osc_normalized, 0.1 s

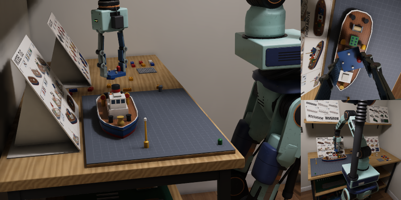R 548 85 989, 0 -1 -100, -87 -49 0, 55. Base. Camera 646 1596 1321, -13 -95 -28, -99 15 -4

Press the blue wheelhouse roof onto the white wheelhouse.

[-0.002, 0.139, 0.030, -0.003, 0.002, -0.198, 0.34, 0.000, 0.000, 0.000]
